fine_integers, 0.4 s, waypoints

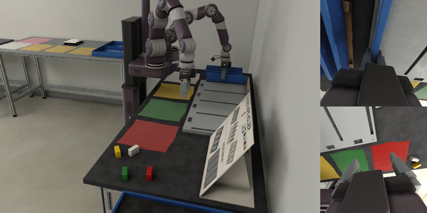R 292 -462 1061, 0 0 -100, 0 -100 0, 94. L 447 259 905, 0 1 -100, 0 -100 -1, 18. Base. Camera 495 -1667 1567, -24 87 -44, 96 27 0
29165,-46227,106131,-31405,0,33,9400,44672,25895,90495,-31357,-40,-75,1815,0,0,0

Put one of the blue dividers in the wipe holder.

29153,-46178,106154,-31403,-2,32,9400,44684,25841,89458,-31403,-1,19,2,8,9,1
